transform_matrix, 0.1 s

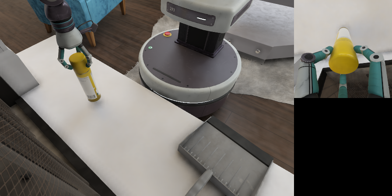R 484 -171 226, 0 -2 -100, 66 75 -1, 49, tips 0 -30 122, 28 16 122, -28 16 122. Camera 689 322 597, -47 -43 -77, -64 77 -4
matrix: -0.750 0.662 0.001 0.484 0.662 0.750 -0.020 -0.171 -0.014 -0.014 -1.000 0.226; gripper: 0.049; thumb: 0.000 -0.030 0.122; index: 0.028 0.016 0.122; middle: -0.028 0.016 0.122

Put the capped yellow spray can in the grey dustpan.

matrix: -0.764 0.645 -0.001 0.482 0.645 0.764 -0.020 -0.159 -0.012 -0.016 -1.000 0.265; gripper: 0.034; thumb: 0.000 0.000 0.108; index: -0.009 -0.005 0.098; middle: 0.010 -0.004 0.098
